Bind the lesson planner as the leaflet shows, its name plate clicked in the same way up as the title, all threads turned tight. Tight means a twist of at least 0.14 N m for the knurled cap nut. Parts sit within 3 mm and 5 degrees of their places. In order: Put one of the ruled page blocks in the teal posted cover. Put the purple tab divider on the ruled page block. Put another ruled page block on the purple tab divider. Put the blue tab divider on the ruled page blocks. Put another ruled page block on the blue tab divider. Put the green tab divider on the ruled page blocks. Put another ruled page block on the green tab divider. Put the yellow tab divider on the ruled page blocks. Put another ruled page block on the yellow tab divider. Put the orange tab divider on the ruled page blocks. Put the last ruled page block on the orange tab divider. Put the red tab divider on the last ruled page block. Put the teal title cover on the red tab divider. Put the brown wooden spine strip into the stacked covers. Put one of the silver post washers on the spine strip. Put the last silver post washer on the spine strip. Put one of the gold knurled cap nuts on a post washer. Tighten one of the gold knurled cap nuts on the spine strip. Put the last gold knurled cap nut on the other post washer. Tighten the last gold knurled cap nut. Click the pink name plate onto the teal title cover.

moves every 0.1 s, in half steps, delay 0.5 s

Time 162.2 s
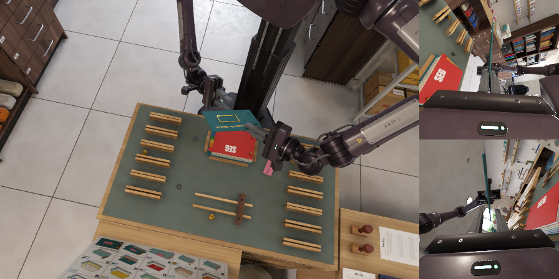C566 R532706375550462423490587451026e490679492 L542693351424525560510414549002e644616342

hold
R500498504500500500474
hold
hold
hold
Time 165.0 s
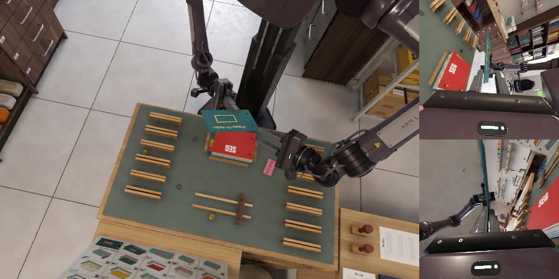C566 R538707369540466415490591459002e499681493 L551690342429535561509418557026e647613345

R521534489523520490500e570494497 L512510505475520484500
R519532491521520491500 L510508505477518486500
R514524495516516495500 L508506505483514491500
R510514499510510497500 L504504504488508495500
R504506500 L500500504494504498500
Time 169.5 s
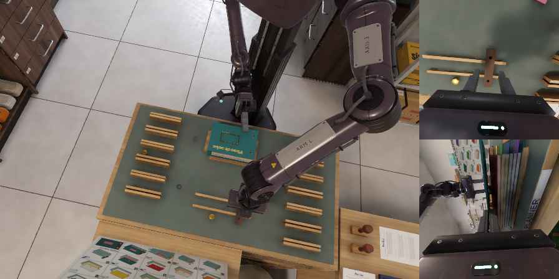C566 R548730363502509400501600509002e532679494 L543737296500600500598500481042e591619327

R500498502500500500510 L500498504500500500460
R500498502500500500507 L500498504500500500460
L502498504500500500460
hold
L500498502498500500462
hold
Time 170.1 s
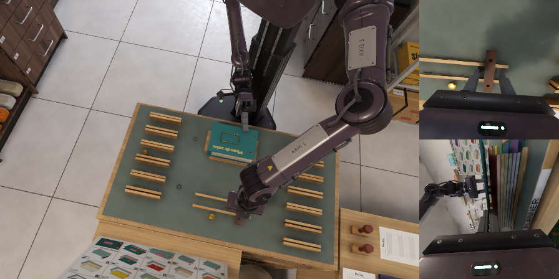C566 R548730363502509400502600509002e532679494 L542740296500600500598500481042e590621328

R498498506 L500494502
R493500516 L500482502
R486498529 L500466504
R481492543 L499442508
R479482549 L501430518
R483462545 L503442546
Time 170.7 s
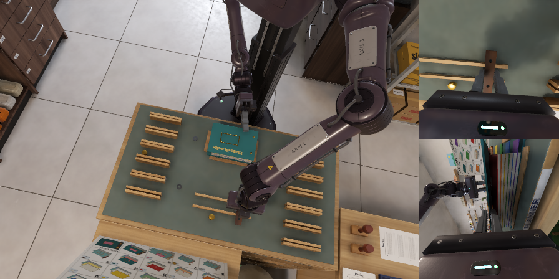C566 R548730363502509400501600509008e532679494 L542740296500600500598500481021e590621327

R483446539500502500518 L503466576
R471446542500504500500 L503482594
R452454551500506500500 L503490598
R436468560500510498500e488466559 L503494600
R423478565500514498500 L501496600
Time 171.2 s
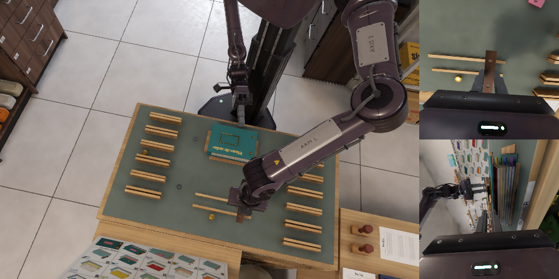C566 R544727372502509400501600509008e528676505 L542728298500600499598500481021e597613326

R419482568500514498500 L501494600
R417482568500514498500 L503494600e494502500
R417482566500514498500 L503494596e486502499
R417482566500514498500 L502494590e482506499
R417484568502514498500 L503496570e482504499
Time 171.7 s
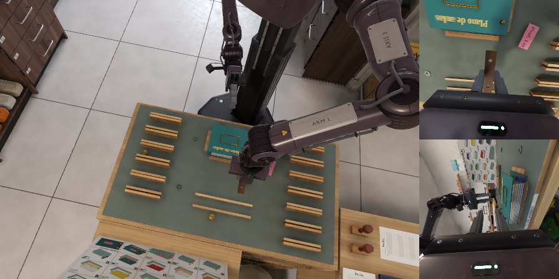C566 R534716383497510401502599510026e526669518 L543724321500600499598500481021e603611326

R419484568502514498500 L501496546e488506499
R421484567500516498500 L502500522e494504500
R426484561500514498500 L501500508502500500500
R442486548500510498500
R462492531502508500500
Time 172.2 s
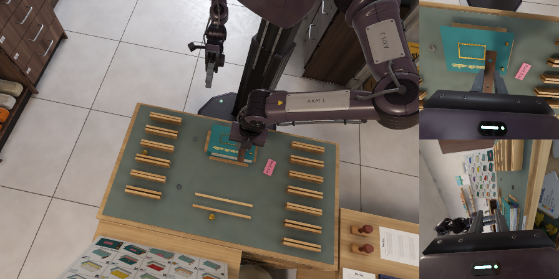C566 R511711402485511402506599511026e520657532 L544723347500600499598500481021e602613326

R481496517
R496498506500502500500
hold
hold
hold
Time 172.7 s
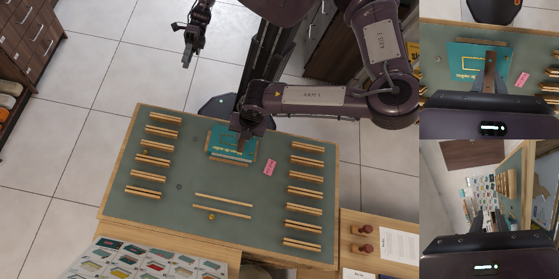C566 R490707419473514405510599511026e516643542 L544723353500600500598500481021e600613326

hold
R504500500 L504500500
hold
R502500502
hold
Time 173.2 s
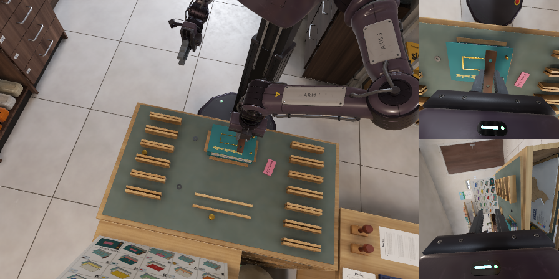C566 R488706420472514405510599512026e516643542 L544723353500600500598500481021e600613326

hold
L514502499
L528506496
L543512493
L549516491
L536520495
L518522499
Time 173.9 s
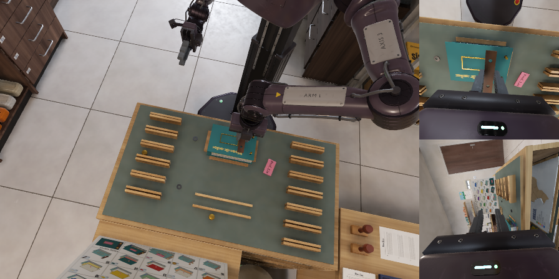C566 R488706420472514405510599512026e516643542 L544723353500600500598500481021e601613326

L504518500e504518502
L500514502e504518502
L500510502e502514502
L500508502
L502506502
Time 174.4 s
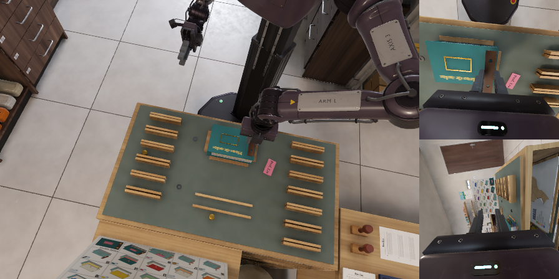C566 R489706420472514405509599512026e516643542 L554727351500600500598500481021e610615327

hold
hold
hold
L500504500
L502510500500500500512
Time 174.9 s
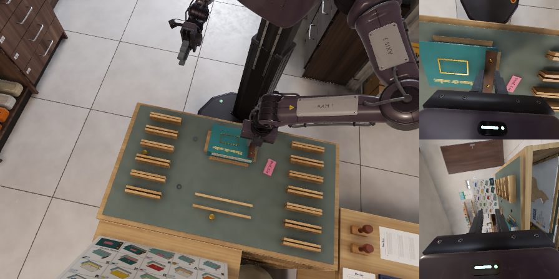C566 R489706420472514405510599512026e516643542 L554731351500600500598500481021e610618328

L502508502
hold
hold
L502500502
hold
L502496502
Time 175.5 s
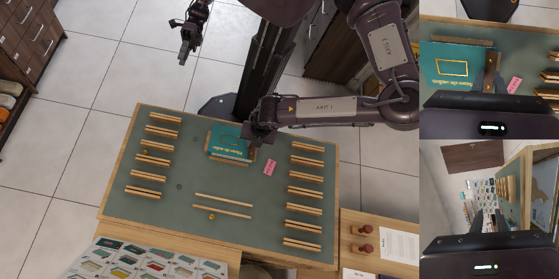C566 R488706420472514405510599512026e516643542 L554733351500600500598500481021e610619328

L500484502
L496470502
L482462505
L461462509
L435478513
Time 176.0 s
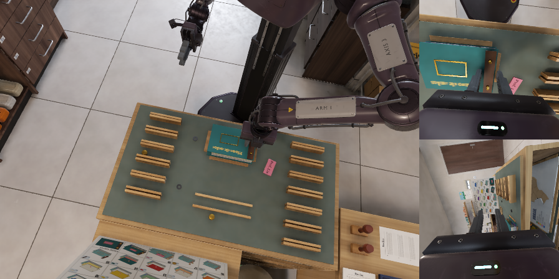C566 R489706420472514405510599512026e516643542 L554733351500600500598500481033e610619328

L413496516
L402504519e396512503
L402504521e395510511
L406504519
L406504519
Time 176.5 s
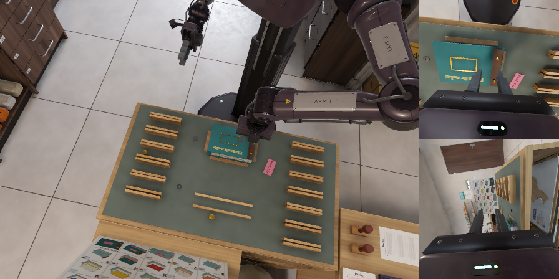C566 R489706420472514405509599512026e516643542 L546725353500600500598500481033e604617327

L408504520
L413502516
R502500500 L435502511
L457502509
L482500505
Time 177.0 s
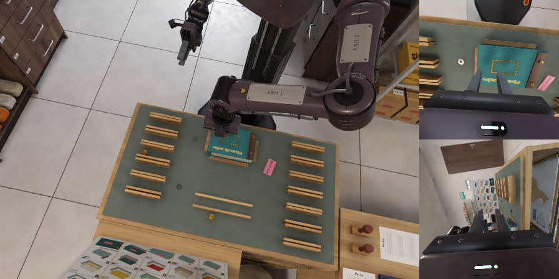C566 R488706420472514405510599512026e516643542 L522726357500600500598500481033e582620329

hold
hold
hold
hold
hold
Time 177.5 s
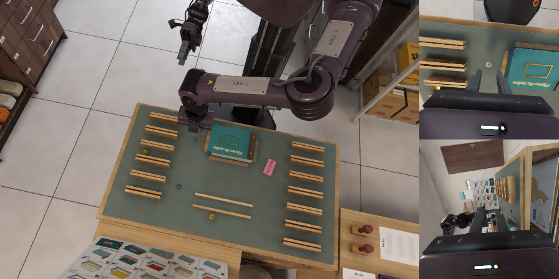C566 R488707420472514405510599512026e516643542 L503727361500600500598500481033e564623336

L502514500
L504530500498500500500
L504546500
L504552500
L504546500
L504534500
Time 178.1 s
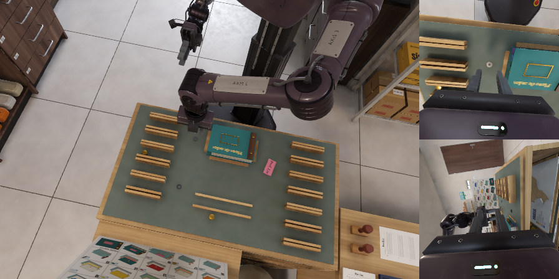C566 R488707420472514405510599512026e516643542 L503727361500600500598500481033e563623336

L502522500
L502514500
L502508500
hold
L502502502500500500467
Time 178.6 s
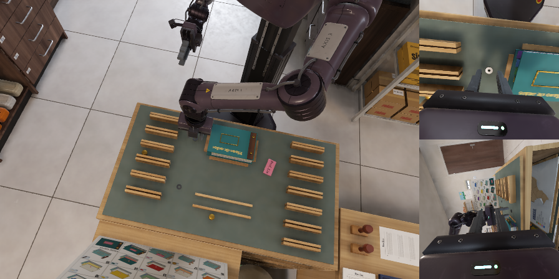C566 R488707420472514405510599512026e516643542 L503740361501600500598499481033e561631339

hold
hold
hold
hold
hold
L506498500
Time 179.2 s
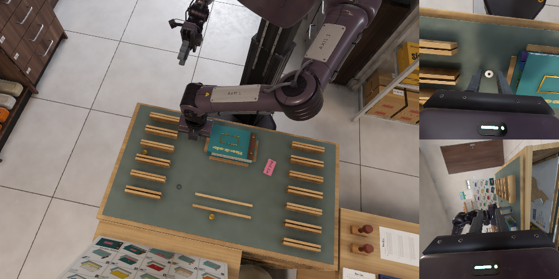C566 R488707420472514405510599512026e516643542 L503742361500600499598500481032e561632340

L506486500e500486496
L504468500
L502446500
L508430499
L529432490
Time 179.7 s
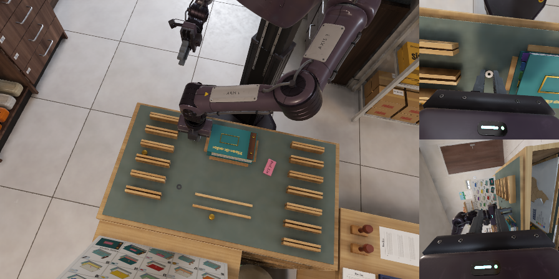C566 R488707420472514405510599512026e516643542 L503742361500600499598500481016e561632340

L553446482
L576466475
L588484470
L592490468e584480474
L590490470e584476480
